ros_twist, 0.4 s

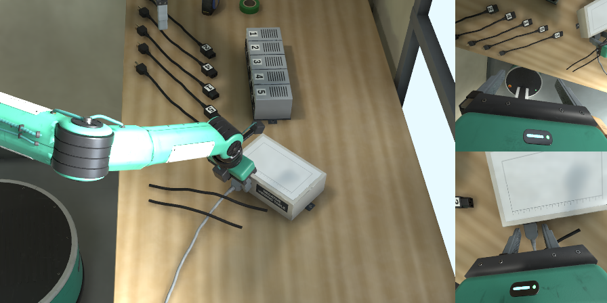R 711 -323 48, 25 18 -95, 60 -80 0, 46. L 577 -12 338, 0 0 -100, 0 -100 0, 110. Camera 416 -1451 1424, 16 66 -74, 98 -20 3

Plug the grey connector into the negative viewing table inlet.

right_twist: {linear: {x: -0.023, y: -0.008, z: 0.067}, angular: {x: -0.01, y: 0.00, z: 0.15}}
right_gripper: {position: 0.046}
left_twist: {linear: {x: 0.003, y: 0.003, z: -0.001}, angular: {x: 0.00, y: 0.00, z: 0.00}}
left_gripper: {position: 0.110}
